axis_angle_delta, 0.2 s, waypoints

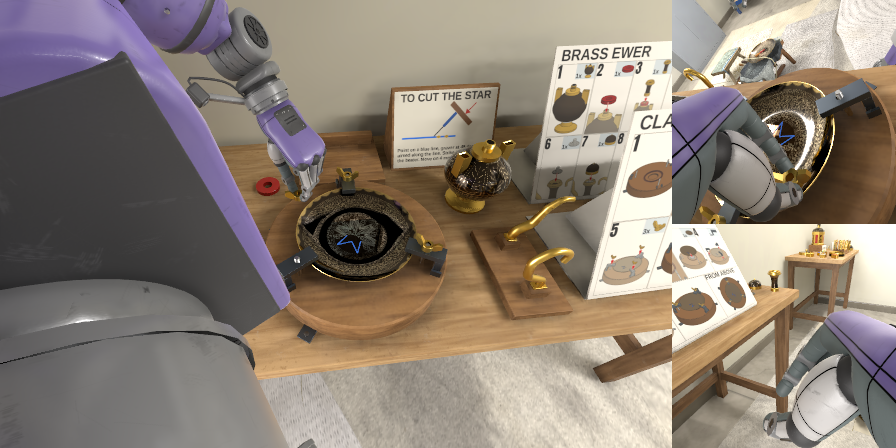R 440 -238 105, 34 50 -79, 93 -31 21, 8, tips 15 30 124, 16 63 126, 6 43 74, -10 40 66. L 293 408 127, 1 0 -100, -26 97 0, 3, tips 16 -35 123, 16 -60 125, 7 -45 63, -10 -43 56. Base. Head 56 50. Camera 138 64 483, 36 53 -77, 83 -56 0

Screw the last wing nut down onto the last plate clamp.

right position: 0.0 0.0 0.0; gripper: 0.9; thumb: 0.0 0.0 0.0; index: 0.0 0.0 0.0; middle: 0.0 0.0 0.0; ring: 0.0 0.0 -0.1
left position: -1.5 -2.4 0.8; rotation: 0.00 0.00 -1.00 9.5; gripper: 0.0; thumb: 0.4 -2.7 -1.2; index: 0.4 2.7 -1.3; middle: 0.0 0.0 0.0; ring: 0.0 0.0 0.1
base: 0.0 0.0 0.0
